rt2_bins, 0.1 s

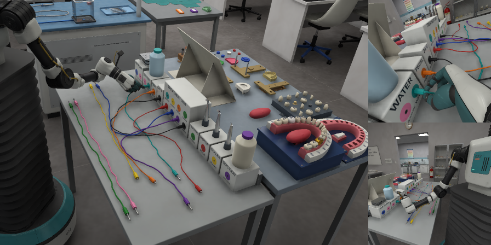R 451 -521 46, 56 -59 -58, -72 -70 0, 0, tips 15 37 123, 20 54 125, 6 45 63, -10 43 56, -22 42 51. Base. Camera -1160 -1137 1022, 80 18 -57, 28 -96 9

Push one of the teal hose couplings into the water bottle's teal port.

0 127 129 128 128 128 128 255 128 128 128 128 128 128 128 128 128 128 128 128 128 128 128 128 128 128
